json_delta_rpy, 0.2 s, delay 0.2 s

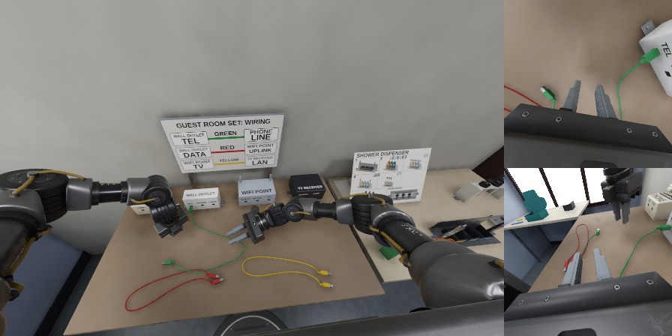R 417 43 966, -25 93 -26, 97 26 0, 23. L 489 277 927, 12 13 -98, 63 -78 -3, 28. Base. Camera 132 -9 1621, 71 -7 -70, -10 -99 0

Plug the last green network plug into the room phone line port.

{"left": {"position": {"x": -17.3, "y": 5.3, "z": 0.0}, "rotation": {"roll": 1.8, "pitch": 5.7, "yaw": -21.5}}}
